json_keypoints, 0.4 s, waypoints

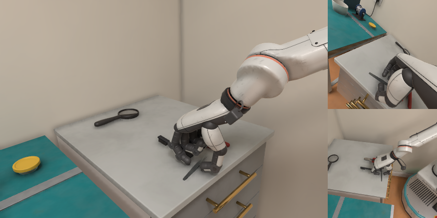R 285 514 2, 0 0 -100, 57 82 0, 11, tips 25 43 155, 25 91 156, 9 62 105, -14 57 94, -30 55 85. Camera -219 565 364, 93 5 -37, 3 -100 -4
{"arm": {"points": [284.8, 514.0, 121.9, 276.1, 501.0, 1.9, 294.0, 526.8, 1.9], "thumb": [24.7, 43.4, 154.8], "index": [24.6, 90.5, 156.3], "middle": [8.8, 61.6, 105.1], "ring": [-13.6, 57.2, 93.8], "little": [-30.4, 55.4, 84.6]}}

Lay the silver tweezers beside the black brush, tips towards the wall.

{"arm": {"points": [284.7, 513.5, 115.0, 275.9, 500.3, -5.0, 293.9, 526.3, -5.0], "thumb": [24.8, 43.7, 154.2], "index": [24.2, 90.6, 156.3], "middle": [8.4, 62.0, 104.4], "ring": [-13.7, 57.2, 93.4], "little": [-29.9, 55.7, 84.3]}}
